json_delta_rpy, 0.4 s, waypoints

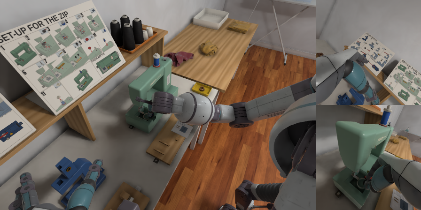R 664 137 113, 25 16 -95, 54 -84 0, 2, tips 20 42 154, 24 74 155, 9 56 79. L 421 598 455, 87 -37 -32, -42 -90 -9, 119, tips 21 13 152, 30 -130 154, 6 -130 154. Base. Camera 160 566 850, 50 -48 -72, -68 -73 1

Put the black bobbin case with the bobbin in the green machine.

{"right": {"position": {"x": 14.4, "y": 3.6, "z": -1.4}, "rotation": {"roll": 0.4, "pitch": -0.1, "yaw": 0.2}, "grip": 0.00, "thumb": {"thumb_x": 2.5, "thumb_y": 15.1, "thumb_z": -5.0}, "index": {"index_x": 3.0, "index_y": -15.2, "index_z": -4.8}, "middle": {"middle_x": 0.0, "middle_y": 0.0, "middle_z": -0.3}}, "left": {"position": {"x": -0.6, "y": 0.4, "z": 0.1}, "rotation": {"roll": 0.0, "pitch": 0.0, "yaw": -0.1}}, "base": {"forward": 0.0, "left": -0.1, "turn_left": 0.0}}
